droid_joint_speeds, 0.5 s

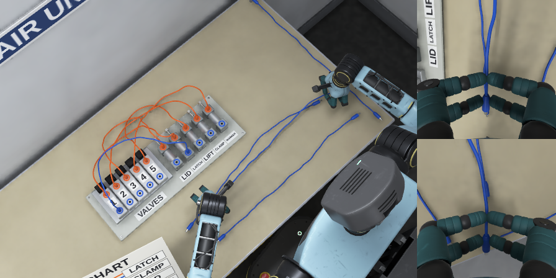R joints -26 42 22 118 46 -93 36, 337 -426 55, 10 0 -99, 85 -53 9, 0, tips 19 -6 109, 19 7 109, -19 11 108, -19 -12 108. L joints 31 42 -59 118 41 -83 59, 409 117 54, 20 -13 -97, -98 2 -21, 0, tips 19 7 108, 19 -7 108, -19 -12 109, -19 11 109. Torso joints 810. Base. Camera 130 343 1703, 24 -22 -94, -76 -64 -4

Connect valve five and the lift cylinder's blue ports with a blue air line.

[0.01, -0.07, 0.09, 0.15, 0.05, 0.10, -0.03, 1.00, 0.000, 0.000, 0.000, 0.000, 0.000, 0.000, 0.000, 0.000, 0.000, 0.000, 0.000, 0.000, -0.35, 0.38, 0.15, 0.26, -0.57, 0.88, 0.12, 1.00, 0.000, 0.000, 0.000, 0.000, 0.000, 0.000, 0.000, 0.000, 0.000, 0.000, 0.000, 0.000, 0.000, 0.000, 0.000, 0.000]
